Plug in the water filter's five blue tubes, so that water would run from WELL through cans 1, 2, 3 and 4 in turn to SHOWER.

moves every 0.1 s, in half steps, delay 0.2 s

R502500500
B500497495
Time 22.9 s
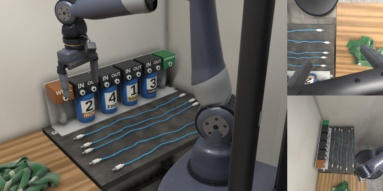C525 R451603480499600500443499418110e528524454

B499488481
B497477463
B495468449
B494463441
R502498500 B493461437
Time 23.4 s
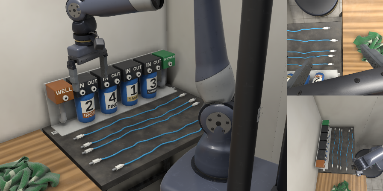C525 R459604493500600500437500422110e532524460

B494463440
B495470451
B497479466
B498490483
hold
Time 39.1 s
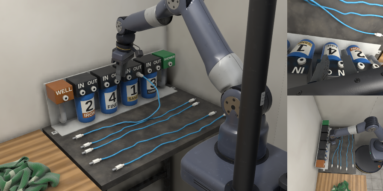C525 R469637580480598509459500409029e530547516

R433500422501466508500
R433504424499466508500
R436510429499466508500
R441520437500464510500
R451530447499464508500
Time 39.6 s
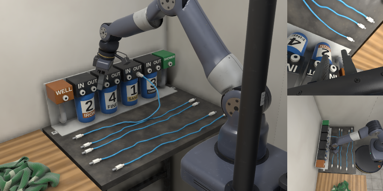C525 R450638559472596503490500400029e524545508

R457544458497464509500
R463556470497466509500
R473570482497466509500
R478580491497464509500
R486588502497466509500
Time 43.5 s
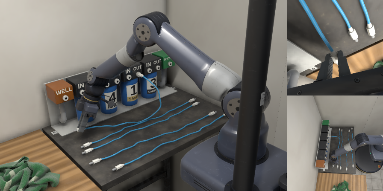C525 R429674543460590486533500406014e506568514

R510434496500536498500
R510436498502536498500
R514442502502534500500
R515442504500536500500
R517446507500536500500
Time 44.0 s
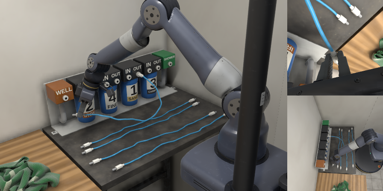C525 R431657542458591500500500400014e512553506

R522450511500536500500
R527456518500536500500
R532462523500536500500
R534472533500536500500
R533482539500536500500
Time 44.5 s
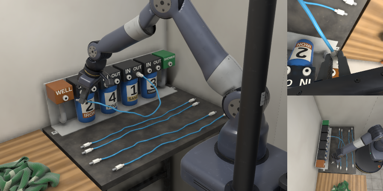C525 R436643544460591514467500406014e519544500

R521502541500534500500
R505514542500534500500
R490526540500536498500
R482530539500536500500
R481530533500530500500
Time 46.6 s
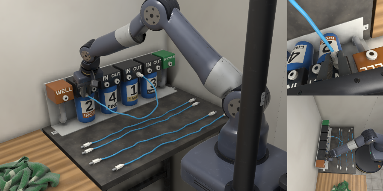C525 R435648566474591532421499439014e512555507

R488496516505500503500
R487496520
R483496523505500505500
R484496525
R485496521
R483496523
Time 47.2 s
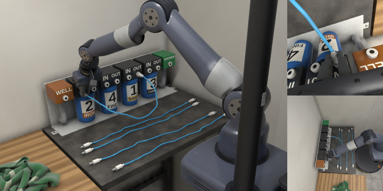C525 R433648568474591533421500439014e511557508

R485496523505500505500
R492496513503500504500
R499496504
R502496500500500502500
R506496497
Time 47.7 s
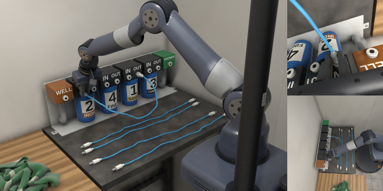C525 R433648568475591532421500439014e510557508

R506496497
hold
hold
R506496497500502500515
hold
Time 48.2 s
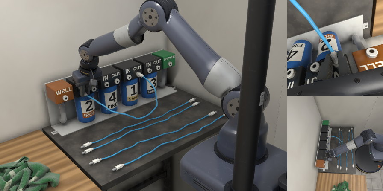C525 R433648568474591532421499438014e511556508

R504496497500500500500
hold
hold
hold
R507480495500496500500
R512462486500490500500
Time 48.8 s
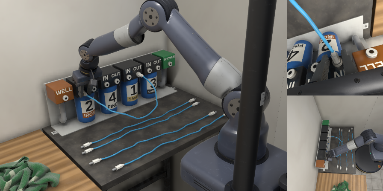C525 R434648568475591532421500439029e511556508

R516448471500478500500
R517450455500468500500
R513466445500464500500
R511484442500462500500
R507496442500462500500
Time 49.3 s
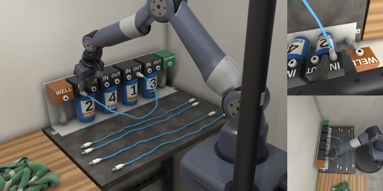C525 R437638560469591527434500425029e517548504

R507502444500462500500
R506510448498462500500
R506512452498462500500
R505518457500462500500
R506522463500462502500
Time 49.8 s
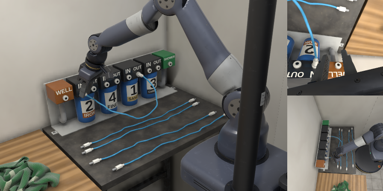C525 R438639545461591514464500407029e522542499

R507528466498462500500
R506530473500462500500
R504538477500462500500
R505540481500462500500
R504544485498462500500
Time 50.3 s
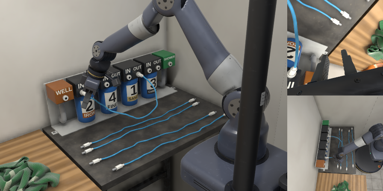C525 R439646536458591500500500400029e521543500

R502548489498462502500
R503554495500462502500
R504556497500462500500
R504558499500462500500
R504558499500462500500
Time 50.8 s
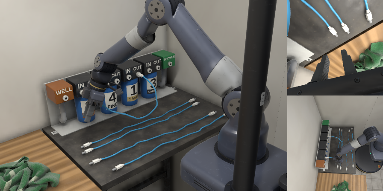C525 R439660533460591485534500406029e515551506

R504548499500468502500
R504538499500476502500
R502520500500486500500
hold
hold
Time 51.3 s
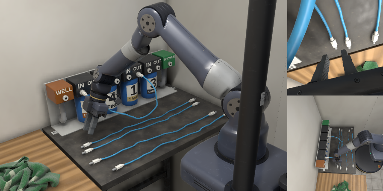C525 R439673533466591475560500420029e509562512

R504498497
R502500498
R500514498
R499532496
R497546494
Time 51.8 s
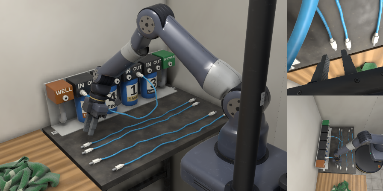C525 R439674533466591474561500420029e508563513

R495546493
R497540492
R497530496500500502493
R500518498
R502510498
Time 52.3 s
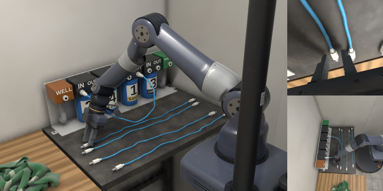C525 R437685532467591474561500420029e504570514

hold
R502500500
R502500500500500500478
hold
hold
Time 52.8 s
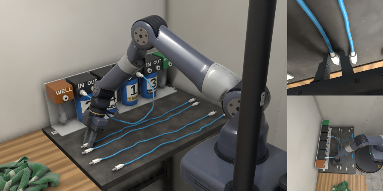C525 R437687532466590474560500420018e503572515

hold
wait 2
R504482497500508500500
R504460497500516500500
R500432500500526500500
R500416502500534500500
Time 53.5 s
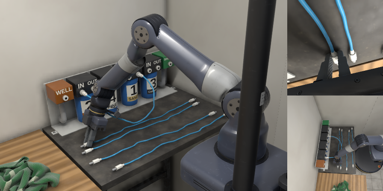C525 R437685531465590476557500418014e504571514

R500408502500536500500
R502408500500538500500
R502410502500538500500
R503412504500538500500
R506418509500536500500
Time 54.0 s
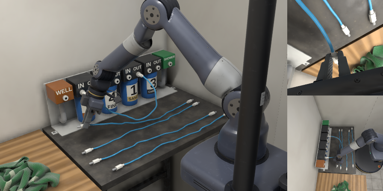C525 R437663532459590488528500404014e512555506

R509426517500536500500
R512438526500538500500
R515446532500538500500
R521456541500538500500
R524466547500538500500
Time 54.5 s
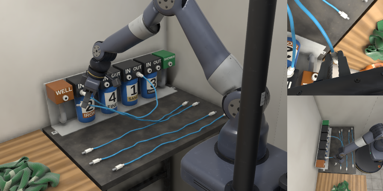C525 R439643536458590503494500400014e521543499

R527474554500538498500
R530480560500538498500
R533490568500538500500
R534498570502538500500
R527510565502536500500
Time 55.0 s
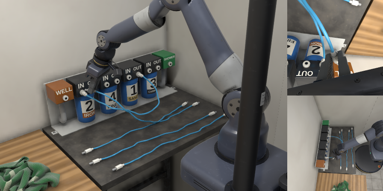C525 R446636550462591517459499409014e526539499

R517518558500536500500
R508532549500538500500
R501542542502536500500
R495544529502530500500
R493536519500522500500
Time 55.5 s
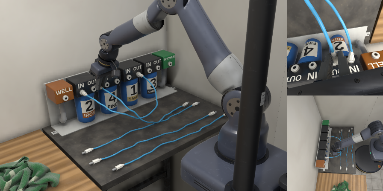C525 R450642567470591529430500429014e524543505

R497520509500512500500
hold
hold
hold
hold
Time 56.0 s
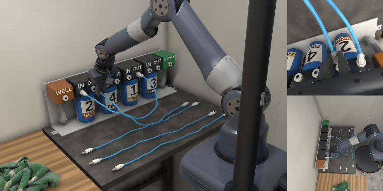C525 R449648571475591533421500439014e519549508

hold
hold
R497498507
R490498514500500502500
R490498516
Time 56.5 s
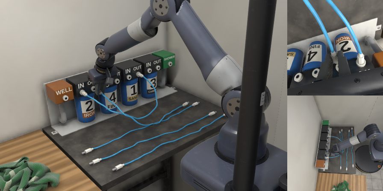C525 R449648571475591533421500439014e519549508

R492498513
R492498511
R494498511502500502500
R495496507
hold
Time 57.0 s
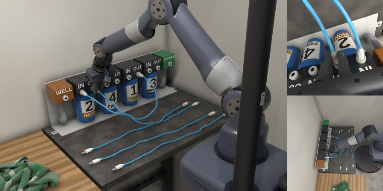C525 R446648574474591533421500439014e517552510

hold
hold
R494496511
R489496518503500504500
R485496521505500503500
R481496523507500505500
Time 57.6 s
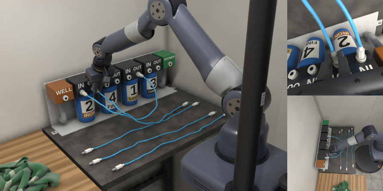C525 R445648575474591533421500439014e517553511

R481496523
R483496521
R483496523
hold
R490496514503498504500
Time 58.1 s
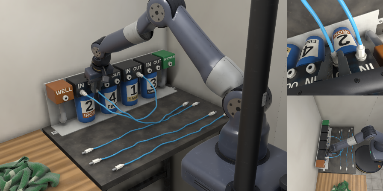C525 R444648576475591534421500439014e516554512

R497496505500498502500
R502496500
R504496497500500500500
R504496497
hold
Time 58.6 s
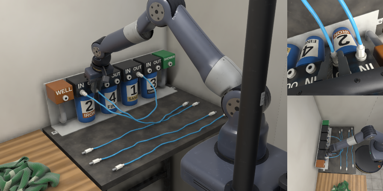C525 R444648576474591533421500439014e516554512

hold
R504496497500500502515
hold
hold
hold
hold
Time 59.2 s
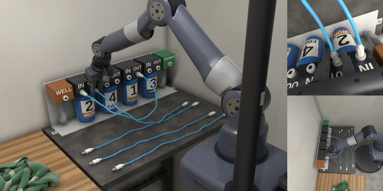C525 R444648576474591533421500439029e517553511

hold
R507482495500502500500
R515464492500506500500
R539448494500512500500
R565444504500520500500
R588462520500526500500
